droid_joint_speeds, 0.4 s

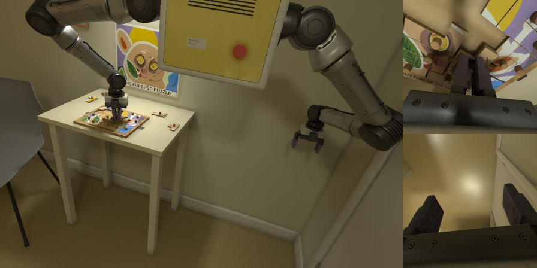R joints -11 54 -15 104 47 -77 21, 325 -442 807, 0 0 -100, 0 -100 0, 94. L joints 2 80 -59 114 48 -47 65, 229 450 802, 0 0 -100, 31 -95 0, 10. Torso joints 447. Base. Camera -719 -86 1340, 87 11 -49, 21 -97 14

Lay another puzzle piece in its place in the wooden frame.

[0.00, 0.00, 0.00, 0.00, 0.00, 0.00, 0.00, 0.00, 0.00, -0.01, 0.00, -0.01, -0.01, 0.00, 0.00, 1.00, 0.000, 0.000, 0.000, 0.000]
